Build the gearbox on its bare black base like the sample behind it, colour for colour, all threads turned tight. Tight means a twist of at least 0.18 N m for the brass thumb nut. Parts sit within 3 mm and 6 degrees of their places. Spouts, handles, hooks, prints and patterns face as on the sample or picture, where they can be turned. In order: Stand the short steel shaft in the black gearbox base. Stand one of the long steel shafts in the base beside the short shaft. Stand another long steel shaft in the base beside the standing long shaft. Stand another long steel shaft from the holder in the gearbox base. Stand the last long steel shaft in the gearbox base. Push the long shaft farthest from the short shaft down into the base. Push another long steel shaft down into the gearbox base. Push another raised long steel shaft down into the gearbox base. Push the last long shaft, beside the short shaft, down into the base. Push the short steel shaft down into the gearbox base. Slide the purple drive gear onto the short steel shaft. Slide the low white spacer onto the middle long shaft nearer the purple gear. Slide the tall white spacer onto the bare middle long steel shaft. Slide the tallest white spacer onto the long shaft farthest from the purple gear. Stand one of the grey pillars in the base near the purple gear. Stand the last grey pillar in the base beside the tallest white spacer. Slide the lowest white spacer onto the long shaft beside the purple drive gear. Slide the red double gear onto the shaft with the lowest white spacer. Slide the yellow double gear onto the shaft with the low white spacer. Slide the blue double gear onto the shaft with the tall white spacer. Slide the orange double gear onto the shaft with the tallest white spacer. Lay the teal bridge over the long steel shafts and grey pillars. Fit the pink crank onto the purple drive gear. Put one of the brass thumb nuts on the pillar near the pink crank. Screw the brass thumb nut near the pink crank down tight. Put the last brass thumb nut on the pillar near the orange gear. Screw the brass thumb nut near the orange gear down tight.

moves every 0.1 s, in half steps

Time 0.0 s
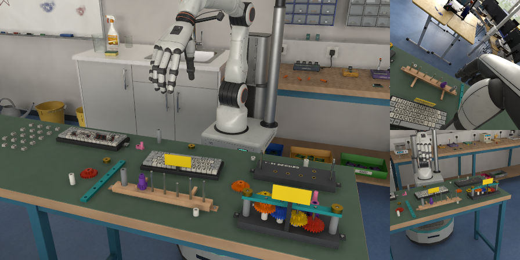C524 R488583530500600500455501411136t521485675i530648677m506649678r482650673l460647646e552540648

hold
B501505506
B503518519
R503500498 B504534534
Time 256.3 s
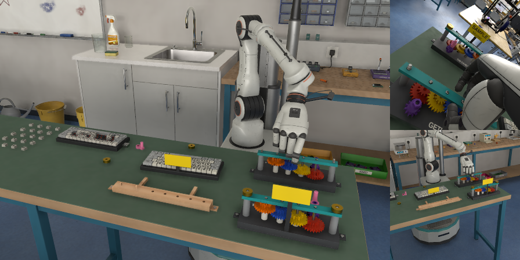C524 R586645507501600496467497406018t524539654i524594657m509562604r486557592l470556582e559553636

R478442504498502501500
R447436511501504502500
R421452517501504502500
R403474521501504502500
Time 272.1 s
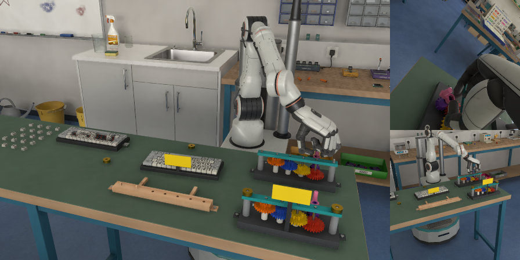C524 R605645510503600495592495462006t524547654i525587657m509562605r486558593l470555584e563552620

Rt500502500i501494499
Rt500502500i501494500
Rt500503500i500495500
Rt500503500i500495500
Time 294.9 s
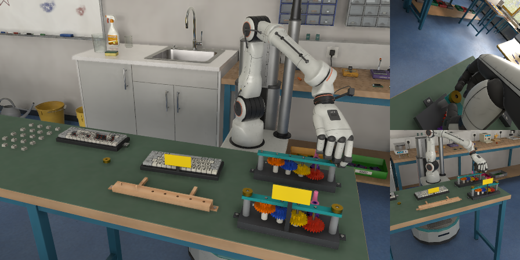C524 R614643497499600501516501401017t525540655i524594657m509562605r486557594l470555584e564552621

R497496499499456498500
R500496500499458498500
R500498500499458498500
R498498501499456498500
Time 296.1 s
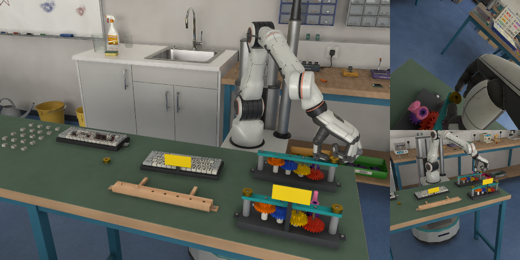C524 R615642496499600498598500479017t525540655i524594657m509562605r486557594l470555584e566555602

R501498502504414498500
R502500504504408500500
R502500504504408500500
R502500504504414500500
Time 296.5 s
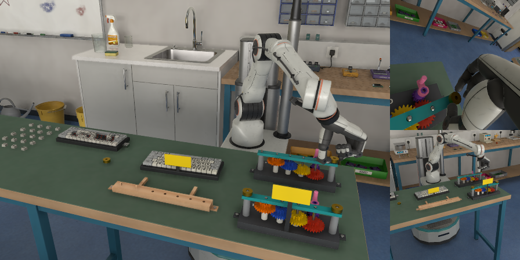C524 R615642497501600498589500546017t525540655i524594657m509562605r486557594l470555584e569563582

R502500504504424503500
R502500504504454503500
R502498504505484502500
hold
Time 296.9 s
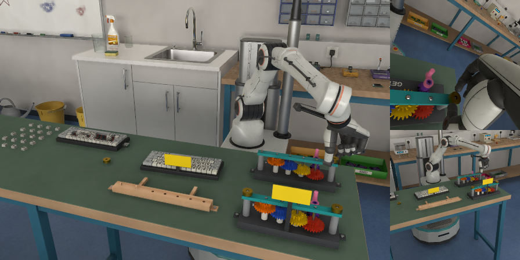C524 R616643497501600500572500569017t525540655i524594657m509562605r486557594l470555584e573570572

R499498503501500502500
hold
R499498503
Rt500502500i500497500
Rt500505500i501494500
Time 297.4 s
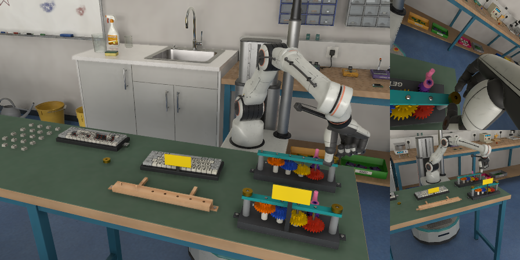C524 R616643497500600500572500569016t525540655i524593657m509562605r486557594l470555584e573571572

hold
Rt500499500i501494500
Ri500499499
Rt500503498i500496498m500500499r500500499l500500499
Rt501508497i501494497m500500495r500500496l501500496
Rt500510496i501491496
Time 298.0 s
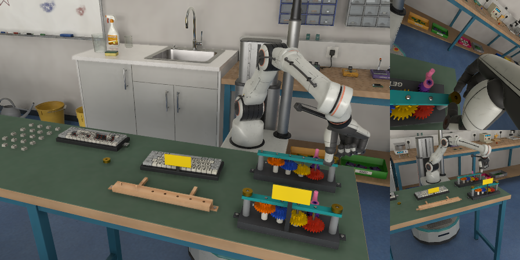C524 R616643497500600500572500569012t525541654i525588656m509562603r486557592l470555583e573571572

Rt501509497m500500495r500500496l501501496
Rt501510497i501491496m500500496r500500496l501501496
R499496503500506500500m500500496r500501496
R498498501500534500500m500500496r500501496l500501497
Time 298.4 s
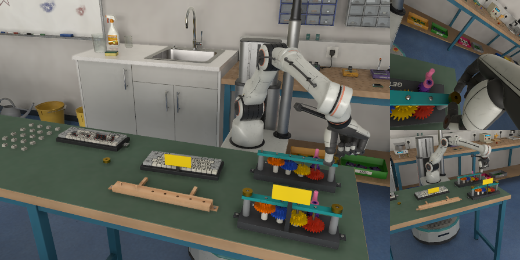C524 R616643497500600500574500568011t524542654i525587656m509562597r486557587l470556578e573570572

R496498502500564500500m500500496r500501496l500501497
R496496500499580498500m500500496r500501496l500501497
R496496500497590499500m500500496r499501496l500501497
R495496503497594499500
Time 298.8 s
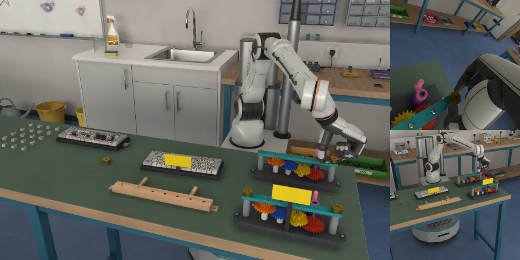C524 R615643496499600502598501518011t524542654i525587656m509562592r486558582l470558574e568561586

R495496503496592497500m500502498r499502498l500501498
R495498503495586498500
R495496503496576500500
R496496504496566500500m500501499r500502499
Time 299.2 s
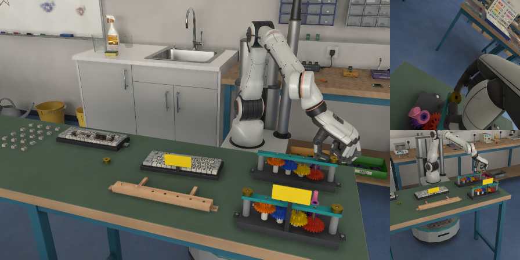C524 R615643496500600502589501455012t524542654i525587656m509564590r485560580l469559572e566554605

R496498504496558500500
R496498504496556500500
R496498504496552502500
R496498504498546501500
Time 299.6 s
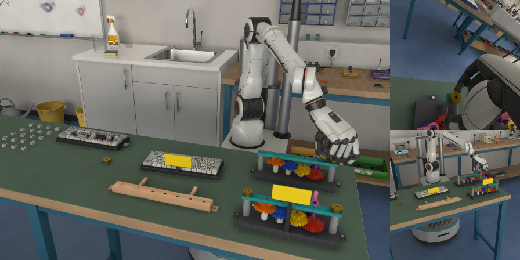C524 R614643496500600501563501422012t524543654i525588656m509565589r486561579l469559572e565552616

R496498504498542501500
R496498504498542501500
R496498504498544501500
R497498504499544503500
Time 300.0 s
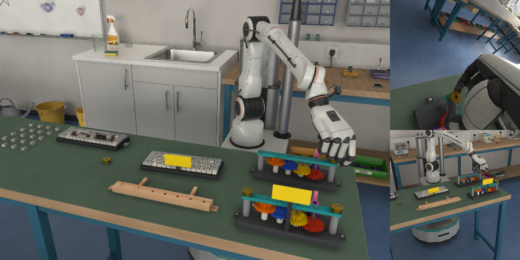C524 R614643497501600501534501406012t525543654i525588656m509565589r486561579l469559572e564552621

R497498504499544503500
R497498504499544503500
R497498504499544503500
R496498504499548503500
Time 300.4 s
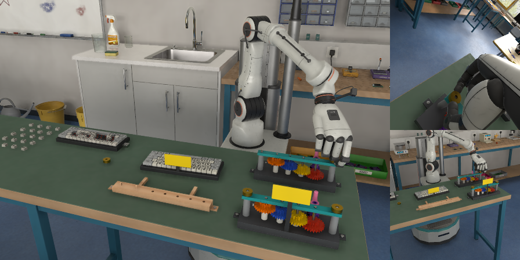C524 R614643497501600501501501400012t525543654i525588656m509565589r486561579l469559572e565552621

R496498504498560501500
R498498505500570500500
R498498505501578502500
R498498505502588504500
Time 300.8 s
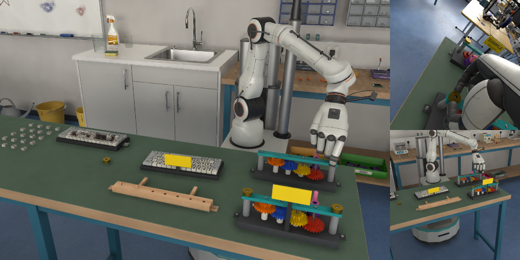C524 R614643497502600500460501409012t525543654i525588656m509565589r486561579l469559572e569553614

R498498505502594504500
R498498505501594502500
R500498504503596501500
R500498504503596501500
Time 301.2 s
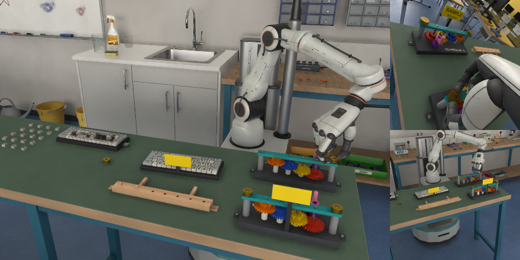C524 R614643498501600499406500466012t526543655i525587656m509565589r486561579l469559572e582559598

R500498504503594501500
R502498504503590501500
R501498502504586500500
R501498502504570498500
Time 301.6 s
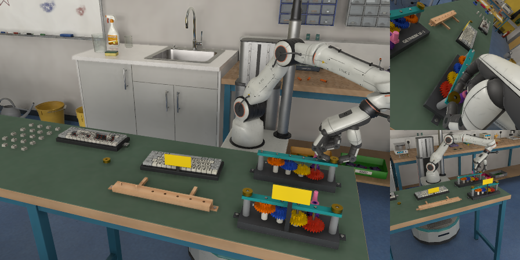C524 R615643498500600500405500533012t525542655i525587656m509565589r486561579l469559572e591570580

R501498502502536499500
hold
R497498504500500500500
hold
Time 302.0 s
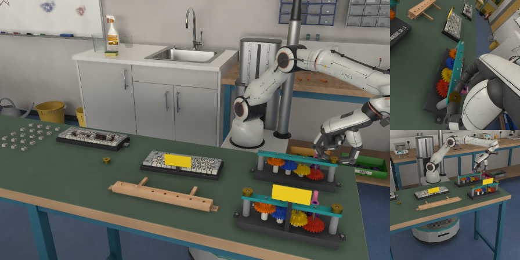C524 R615643498500600500412500548012t525543655i525587656m509565589r486561579l469559572e592573576

hold
R497498504500496500500t500506498i501494498
R497496504500492500500t500501500i500499500
R497496504500490500500t500499500i500501500
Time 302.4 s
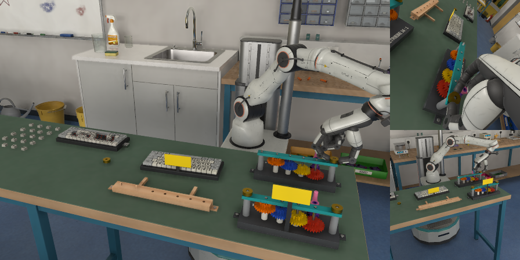C524 R615643498500600500410500544013t525541655i525587657m509565589r486561579l469559572e592573576

R499498503499484498500t500499500i500502500
R497498504499460498500t500498499i500502499
R495498503498432501500t500498500i500502500
R495496503498418501500t499497500i499503500
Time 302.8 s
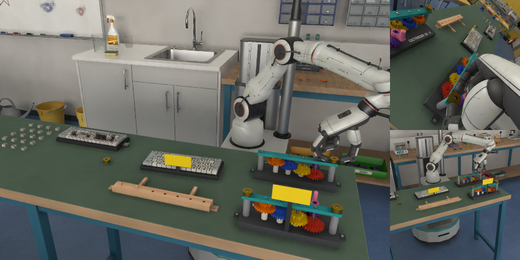C524 R614643498500600501400500509017t525539655i525590656m509565589r486561579l469559572e590567584

R496496502498410501500t499499500i499504500m500499503r500499502l500499502
R496496500497406499500t499501500m500499508
R497496499497402499500m500499508r500497508l500499506
R497496499497402499500m500500509r500498505l502496506
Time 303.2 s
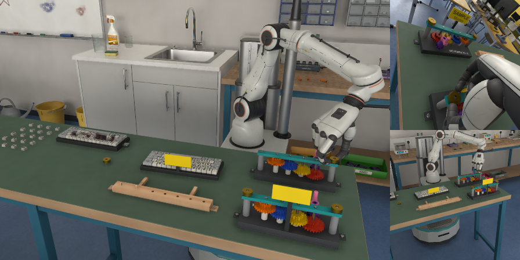C524 R614643498500600501419501441018t524539655i524594656m509563597r486558585l469557577e580557601

R498496501497400499500m500499507r500496506l501498507
R497496499497404499500m500499506r500498505l501499506
R497496499496416497500m500499504
R497496499496428497500r500500503
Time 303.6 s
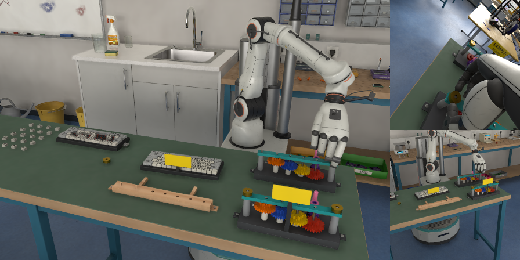C524 R614643497499600502474501403017t524540655i524594656m509562604r486556591l469555584e568553616

R498496501496434497500r500501502l501500501
R498496501496442497500r500501502
R497496499498452496500r500501502
R497496499499456498500
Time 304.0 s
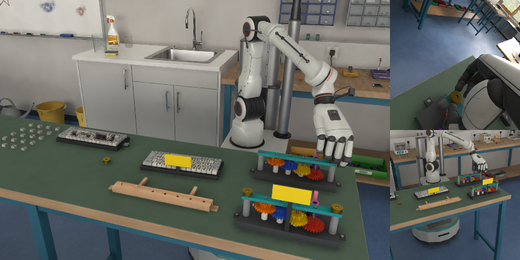C524 R614643497499600501516501401017t524540655i524594656m509562605r486557594l470555584e564552621

R496496497499456498500
R497496499499456498500
R497498499499456498500
R497498499499456498500
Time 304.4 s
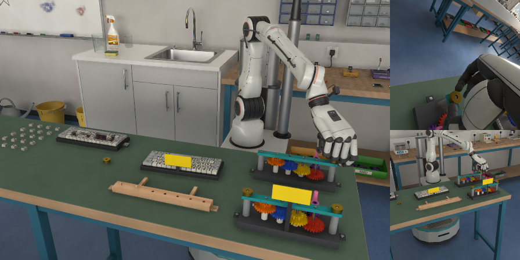C524 R614643497499600500547501412017t524540655i524594656m509562605r486557594l470555584e564552620

R497498499499458498500
R499498498501458497500
R500498500501452497500
R500498500499446498500
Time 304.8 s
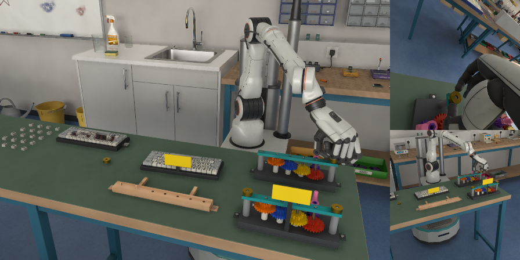C524 R614643497499600500575500434017t524540655i524594656m509562605r486557594l470555584e565553614

R500498500499442498500
R500498500502440499500
R500498500502430499500
R500498500502420499500
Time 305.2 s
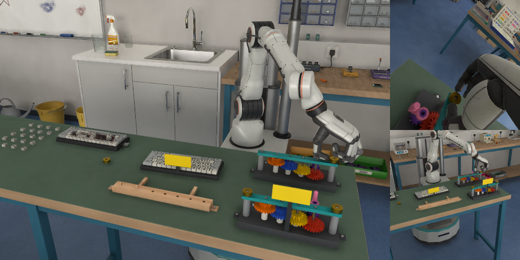C524 R615642496499600498598500478017t524540655i524594656m509562605r486557594l470555584e566555602

R500500500504414498500
R501500502504410500500
R502500504503408501500
R502500504503414501500
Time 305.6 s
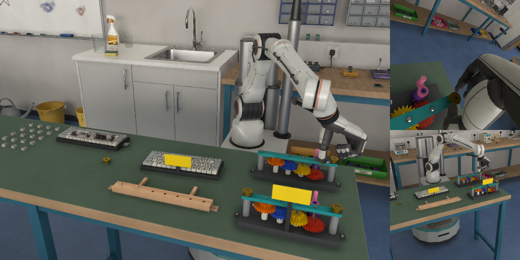C524 R616642497501600498590500544017t524540655i524594656m509562605r486557594l470555584e569563582

R500500504504422503500
R499500503505450502500
R501500502505482502500
hold
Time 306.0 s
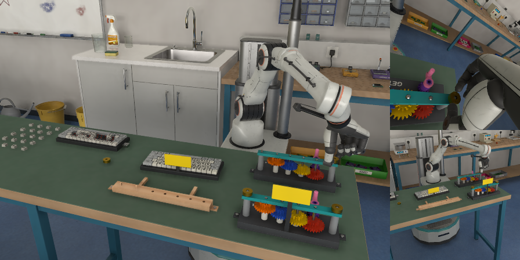C524 R616643497501600500572500569017t524540655i524594656m509562605r486557594l470555584e573570572

hold
Rt500502500i500498500
Rt500505500i500495500
R497498504i501495500
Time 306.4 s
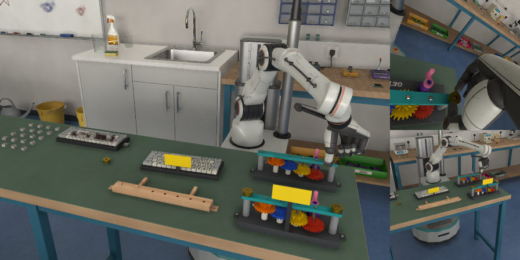C524 R616643497500600500572500569013t524542655i524591657m509562605r486557594l470555584e573571571

Rt500499500i501495500
Ri501495500
Ri500499500
Rt501504498i500498498m500500499r500500499l500500499
Rt501508497i501495497m500500496r500500496l500500497
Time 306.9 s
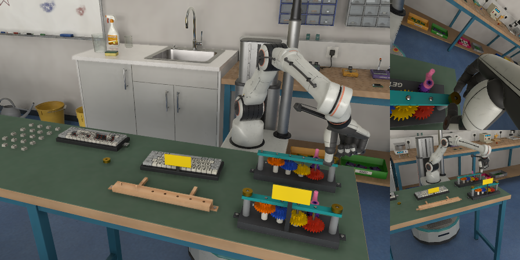C524 R616643497500600500572500569013t524541655i525588657m509562605r486557594l470555584e573571571

Rt501510496i501491496m500500495l501500496
Rm500500495r500500496l501501496
R499496503500502500500t501509497i501491496m500500496r500500496l501501496
R498496501498530501500m500500496r500500496
